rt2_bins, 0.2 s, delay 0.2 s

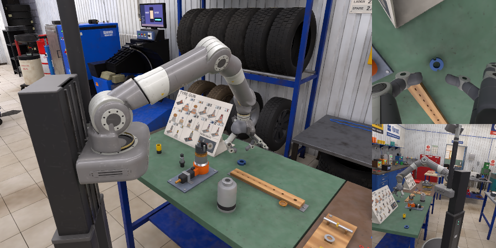R 599 365 78, 0 0 -100, 98 18 0, 47, tips 0 -36 158, 30 118 163, 0 34 160, -30 124 157. Base. Camera 229 -784 752, 8 91 -40, 100 -9 -2

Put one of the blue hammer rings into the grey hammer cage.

0 130 129 119 127 128 136 176 128 128 128 128 128 128 128 128 128 128 128 128 128 128 128
